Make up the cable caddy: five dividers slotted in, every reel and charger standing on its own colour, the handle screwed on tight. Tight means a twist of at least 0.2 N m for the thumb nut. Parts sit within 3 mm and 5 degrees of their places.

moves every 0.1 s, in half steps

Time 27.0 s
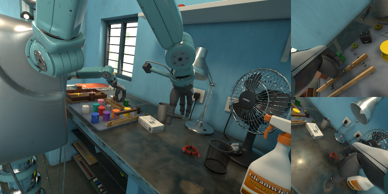C515 R534542363500600500560500580096t515488623i521606624m504606625e474449315 L466579504500600500432500426015t515468624i521438625m504438625e376539489

L498516501t500499500
L499530498501498497500t500494499i500503500m500501500
L501530497t500498500i500501500
L499522498500500500500t500498500i500501500
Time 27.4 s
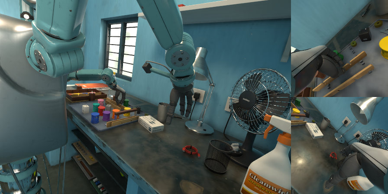C515 R534542363500600500560500580096t515488623i521606624m504606625e474449315 L466584504501600500433501426011t515465624i521439625m504439625e375541488

Lt501491497i500505498m500503499
L500504500t500499500i500501500m501500500
Lt500494498i500504499m500502499
Lt501489496i500507498m500504499
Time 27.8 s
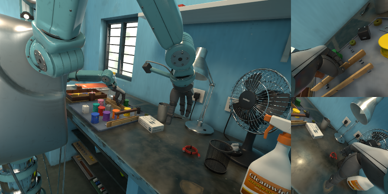C515 R534542363500600500560500580096t515488623i521606624m504606625e474449315 L466585504501600500433500426005t516461623i521441624m504440624e375542488

Lt500505501i500499501m500500501
Lt499509503
Lt499510503i500497501
Lt500504501
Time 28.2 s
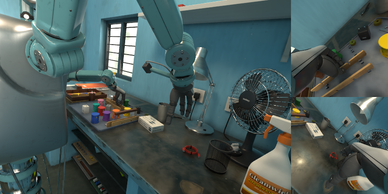C515 R534542363500600500560500580096t515488623i521606624m504606625e474449315 L466585504501600500433500426011t515466625i521441625m504440625e375542488

Lt501500500
Lt500499500
hold
hold
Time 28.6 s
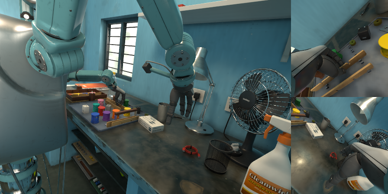C515 R534542363500600500560500580096t515488623i521606624m504606625e474449315 L466585504500600500433500426012t515467625i521440625m504440625e375542488

Lt500496500i500502500m500502500
L502500499t500493500i500505500m500505500
Li500505500
Lt500494500i500505500m500505500
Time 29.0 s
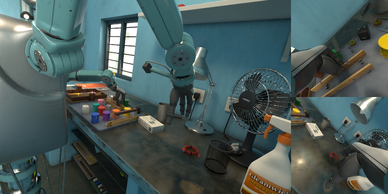C515 R534542363500600500560500580096t515488623i521606624m504606625e474449315 L466585504500600500433500426002t515462625i521444626m504444626e376542488

Lt500498499i500505500m500501500
Lt500495498i500501499m500501499
Lt501491497i500503498m500502498
Lt501487496i499505497m500504498
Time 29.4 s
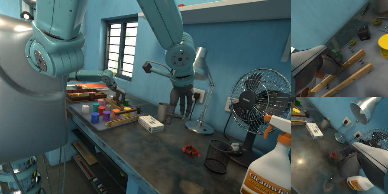C515 R534542363500600500560500580096t515488623i521606624m504606625e474449315 L466585504500600500433500426000t515460625i521445625m504444625e376542488

hold
Li499507497
hold
hold
L500498500
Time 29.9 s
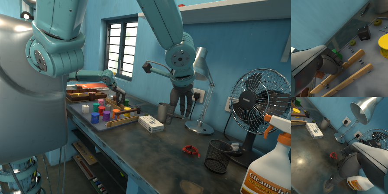C515 R534542363500600500560500580096t515488623i521606624m504606625e474449315 L466585504500600500433500426000t515459625i521445625m504445625e376542488

L500488500
L500478500
L499470503
L498464501
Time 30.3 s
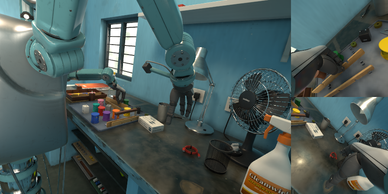C515 R534542363500600500560500580096t515488623i521606624m504606625e474449315 L466581504501600500433501426000t515459625i521445625m504444625e376540489

L500464500
L500468500
L502480499
hold
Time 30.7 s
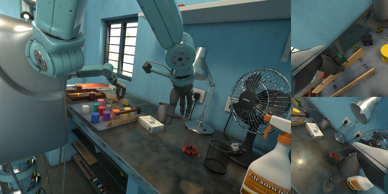C515 R534542363500600500560500580096t515488623i521606624m504606625e474449315 L466575504501600500433501426000t515459625i521445625m504444625e376538490

hold
hold
L491472504500502500500t501487495i500508497m500505497
L476444510500506500500t502481493i500512496m500507497e479472522
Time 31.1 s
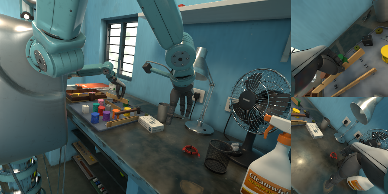C515 R534542363500600500560500580096t515488623i521606624m504606625e474449315 L465571504501600500432501427000t515459624i521445625m504445625e376537490

L449442524500518500500t502480492i499512495e444470533
L423458533500530500500m501507497
L414474537502536499500
L416490537503540501500
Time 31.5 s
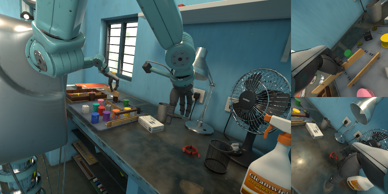C515 R534542363500600500560500580096t515488623i521606624m504606625e474449315 L449563511501600502418502443000t515459624i520445625m504445625e360533497

L422498536501540502500
L427500534500538500500
L431500532500538500500
L432502529500538500500
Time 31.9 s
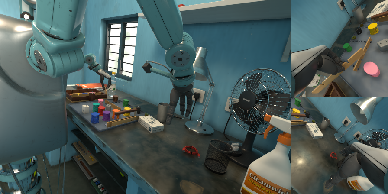C515 R534542363500600500560500580096t515488623i521606624m504606625e474449315 L434563518501600502405502469000t515459624i520445625m505445625e342531498

L436502528500538500500
L437500530502540499500
L437500530502540499500
L438500527500538500500
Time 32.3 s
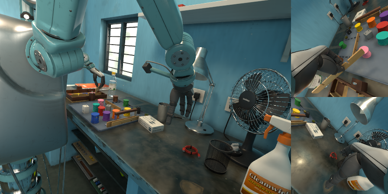C515 R534542363500600500560500580096t515488623i521606624m504606625e474449315 L420563524503600502400503497000t515459624i520445625m505445625e331529497

L438500527500538500500
L436502528500540500500
L437502530502540499500
L435500531502538499500
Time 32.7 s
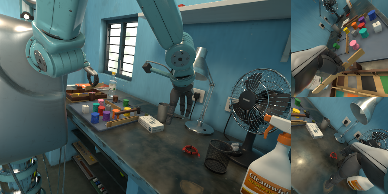C515 R534542363500600500560500580096t515488623i521606624m504606625e474449315 L407563530504600502403504525000t515459624i520445625m505445625e327527496

L432500529500538500500
L430500530500540500500
L427502534502540499500
L422506536502538499500
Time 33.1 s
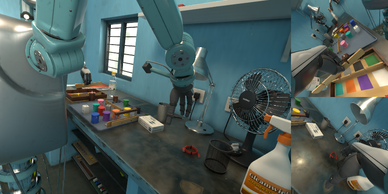C515 R534542363500600500560500580096t515488623i521606624m504606625e474449315 L391563537506600501414505551000t515459624i520445625m505445625e327526496

L418520538501538502500
L420536537501536502500
L444550527501526502500
L471554513501514502500
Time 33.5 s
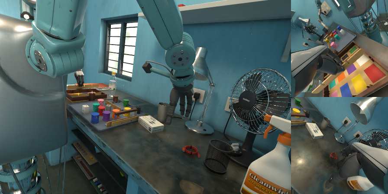C515 R534542363500600500560500580096t515488623i521606624m504606625e474449315 L377571543507600499428506569000t515459624i520445625m505445625e333525498

L491536504501506502500
L496514502
hold
L500500500501500502500
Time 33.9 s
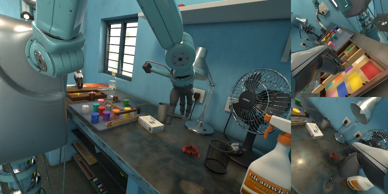C515 R534542363500600500560500580096t515488623i521606624m504606625e474449315 L376574543507600499429505570000t515459624i520445625m505445625e335526498

hold
L499504498
L497508499503502501500
L497510499
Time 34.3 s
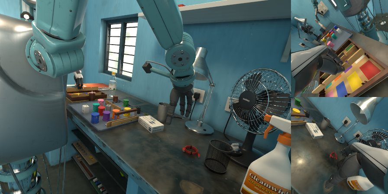C515 R534542363500600500560500580096t515488623i521606624m504606625e474449315 L376575543506600500429504571000t515459624i520445625m505445625e334526498

L497510499
L500510500
L500510500
L500510500
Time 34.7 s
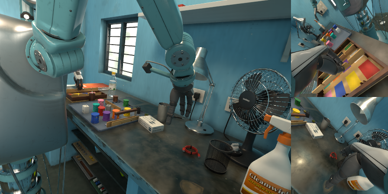C515 R534542363500600500560500580096t515488623i521606624m504606625e474449315 L376578543506600500429504571000t515459624i520445625m505445625e334527498

L500510500
L500510500
L500510500
L500510500
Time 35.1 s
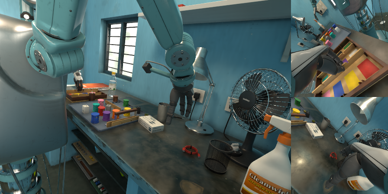C515 R534542363500600500560500580096t515488623i521606624m504606625e474449315 L376580543506600500429504571000t515459624i520445625m505445625e335528498

L500510500
L500510500
L500510500
L500510500
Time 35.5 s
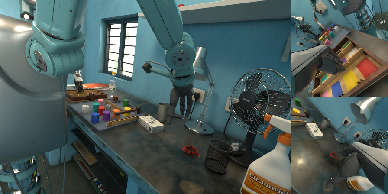C515 R534542363500600500560500580096t515488623i521606624m504606625e474449315 L376582543506600500429504571000t515459624i520445625m505445625e336529497

L500510500
L500510500
L500510500
hold
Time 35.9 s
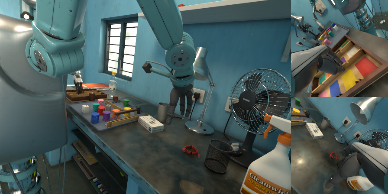C515 R534542363500600500560500580096t515488623i521606624m504606625e474449315 L376584543506600500429504571000t515459624i520445625m505445625e336529497

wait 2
Lt501490497i500506498m500503499
Lt499500500i500501500m500501500
Lt500501500i500499500m500499500
Lt500501500i500498500m500498500
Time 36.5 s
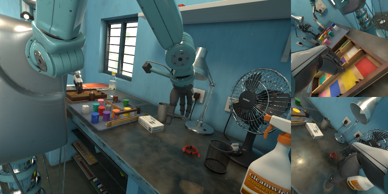C515 R534542363500600500560500580096t515488623i521606624m504606625e474449315 L376584543506600500429504571002t515461625i520444625m504444626e336529497

Lt500501500i500498500m500497500
Lt500502500i500497500m500497500
Lt500510500i500492500m500492500
Lt501512499i500489500m500490499
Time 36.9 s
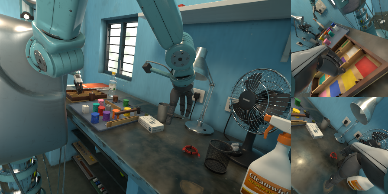C515 R534542363500600500560500580096t515488623i521606624m504606625e474449315 L376584543506600501429504571014t515467625i520438625m504437626e336529497

Li500493500m500493499
Lm500497500
Lt500502500
hold
Li501500500
hold
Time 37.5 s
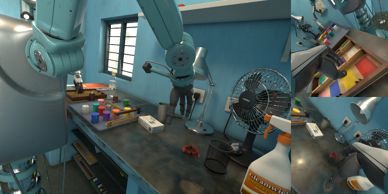C515 R534542363500600500560500580096t515488623i521606624m504606625e474449315 L376584543506600500429504571026t515474624i521433625m504432625e336529497

L502484499500498500500
L504456498500496500500
L516432491500488500500
L535418480498476501500
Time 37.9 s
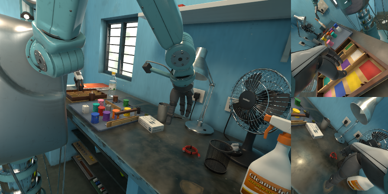C515 R534542363500600500560500580096t515488623i521606624m504606625e474449315 L378576542506600501426503568026t515474624i521433625m504432625e332528497

L554428470498466501500
L568454462500462500500
L573478457498462501500
L574492459498462501500e482504493
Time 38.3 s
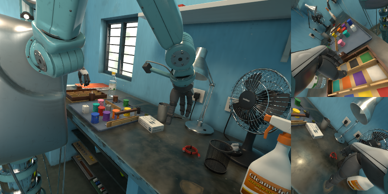C515 R534542363500600500560500580096t515488623i521606624m504606625e474449315 L391565535504600502411502546026t515474624i521433625m504432625e325528495

L571498463500462500500
L568502462499462498500
L565502463497462499500
L564502466498460501500
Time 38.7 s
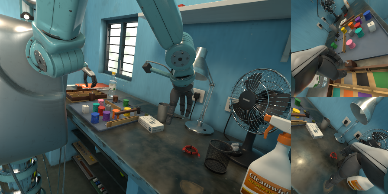C515 R534542363500600500560500580096t515488623i521606624m504606625e474449315 L405565527502600502402502520026t515474624i521433625m504432625e324529494

L564500466500460500500
L564500466499462498500
L562500467497462499500
L562500467498462501500
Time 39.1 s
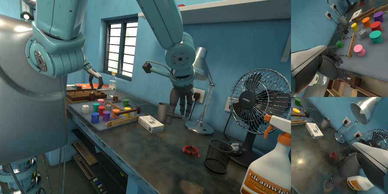C515 R534542363500600500560500580096t515488623i521606624m504606625e474449315 L419565520501600502400501492026t515474624i521433625m504432625e328531495

L564500466500462500500
L563500464500460500500
L565500463498460501500
L568500462497462499500
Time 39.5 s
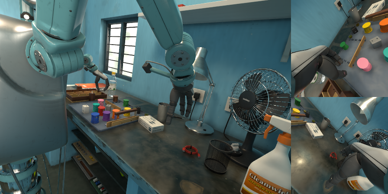C515 R534542363500600500560500580096t515488623i521606624m504606625e474449315 L432565512500600501407500464026t515474624i521433625m504432625e339534496

L572502460497462499500
L576504458500462500500
L576520458500462500500e592514486
L570546461500464500500
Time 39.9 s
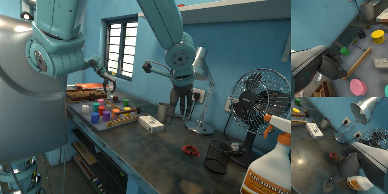C515 R534542363500600500560500580096t515488623i521606624m504606625e474449315 L448567503500600500420500439026t515474624i521433625m504432625e358538495

L553564471500470500500
L530568483500480500500
L510550493
L501524497499498498500
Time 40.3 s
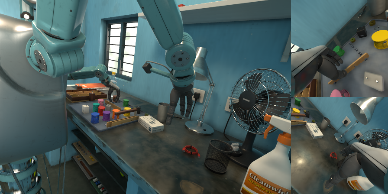C515 R534542363500600500560500580096t515488623i521606624m504606625e474449315 L455579499499600500431500428026t515474624i521433625m504432625e367544490

L500506500
L500500500500500500500
hold
hold
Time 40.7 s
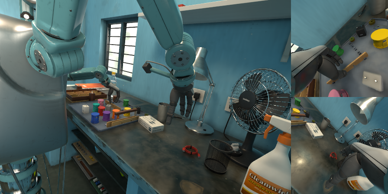C515 R534542363500600500560500580096t515488623i521606624m504606625e474449315 L455580499500600500431500428026t515474624i521433625m504432625e366544490

L500514500t500495500i500505500m500505500
L499530498
L499532498i500505500m500505500
L499520498502500499500t500496500i500505500m500505500
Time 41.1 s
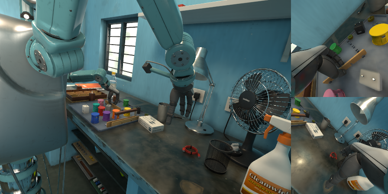C515 R534542363500600500560500580096t515488623i521606624m504606625e474449315 L455585499500600500431500428016t515469624i521438625m504438625e366546489

L500510500t500496500i500505500m500505500
Lt500496500i500505500m500505500
L500502500t500496500i500505500m500505500
Lt500496500i500505500m500505500
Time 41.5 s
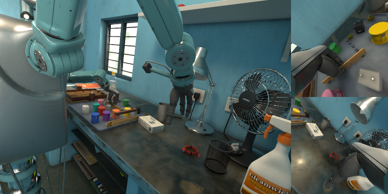C515 R534542363500600500560500580096t515488623i521606624m504606625e474449315 L455586499500600501431500428005t515464624i522445626m504444626e366547488

Lt500496500i500506500m500505500
Lt500496500m500505500
Lt500496499i499503499m500501499
Lt501488495i499507496m500503497
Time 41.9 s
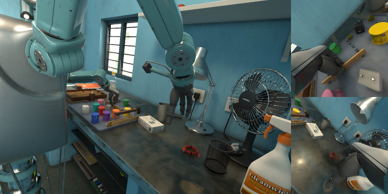C515 R534542363500600500560500580096t515488623i521606624m504606625e474449315 L455586499500600501431500428001t515463625i521447626m504447626e366547488

L499500498t502481492i498511494m500505496
L500494500i499512494m500506496
L498472501i499513495m500507497
L495446504
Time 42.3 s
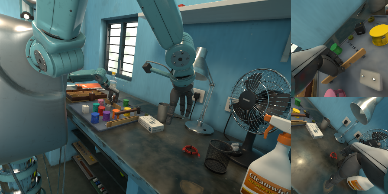C515 R534542363500600500560500580096t515488623i521606624m504606625e474449315 L455582499500600500431500428000t515461624i521447625m504447625e366546489

L479434522e486466523
L462436543
L444458561500500500500
L433482571
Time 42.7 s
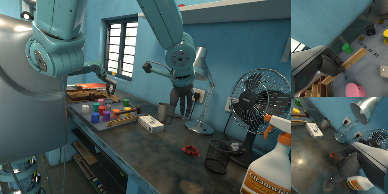C515 R534542363500600500560500580096t515488623i521606624m504606625e474449315 L446571509500600501431501428000t515461624i521448626m504447625e359540494

L428498575501500497500
L428500575
L428500575502500499500
L428500575502500499500e432478504
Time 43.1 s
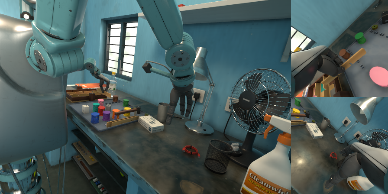C515 R534542363500600500560500580096t515488623i521606624m504606625e474449315 L431571525502600502431502428000t515461624i521448626m504447625e344538495

L428502575502500499500
L426500576503500497500
L428500575
L428500575
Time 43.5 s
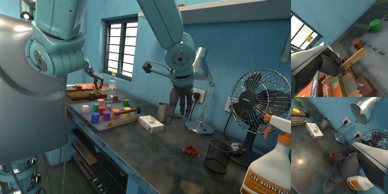C515 R534542363500600500560500580096t515488623i521606624m504606625e474449315 L415571541503600503431504428000t515461624i521448626m504447625e331533495

L430504574502498499500
L433508571
L445516554502500499500
L464520537
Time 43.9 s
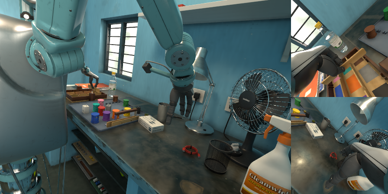C515 R534542363500600500560500580096t515488623i521606624m504606625e474449315 L402573554504600504431506428000t515461624i521448626m504447625e325531494

L482516519
hold
hold
L500500500
hold
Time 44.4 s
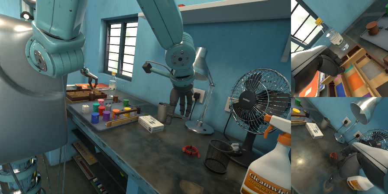C515 R534542363500600500560500580096t515488623i521606624m504606625e474449315 L401575555504600504431506428000t515461624i521448626m504447625e324531493

L500504500502502499500
L502508499503502497500
L502510499
L500510500
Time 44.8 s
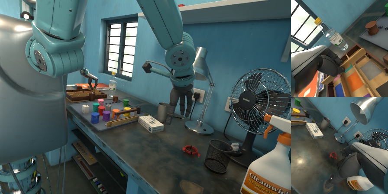C515 R534542363500600500560500580096t515488623i521606624m504606625e474449315 L401576555506600505431508428000t515461624i521448626m504447625e323532493

L500510500
L500510500
L500510500
L500510500
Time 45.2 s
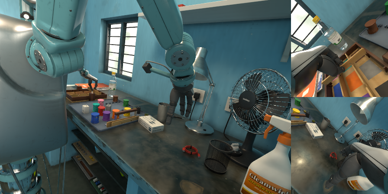C515 R534542363500600500560500580096t515488623i521606624m504606625e474449315 L401579555505600505431508428000t515461624i521448626m504447625e324533493

L500510500
L500510500
L500510500
L500510500
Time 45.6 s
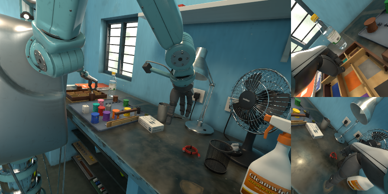C515 R534542363500600500560500580096t515488623i521606624m504606625e474449315 L401581555506600505431508428000t515461624i521448626m504447625e324534492

L500510500
L500510500
L500510500
L500510500
